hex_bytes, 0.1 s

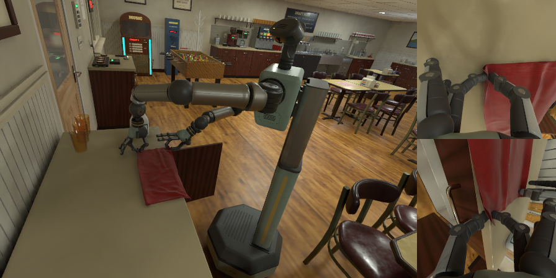R -151 660 1004, -71 65 -26, -61 -76 -23, 1, tips 0 -3 144, 23 98 133, 0 16 146, -23 96 134. L -305 642 938, -5 100 -1, 97 5 24, 0, tips 0 11 143, 23 -89 140, 0 -5 144, -23 -77 145. Camera 1562, 5 49 87, 99 -11 0

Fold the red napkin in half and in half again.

80080C7F27E27F87E0FFF8008008008008008008008008008008008008007FF7EE7FD80080EFFD800800800800800800800800800800800800
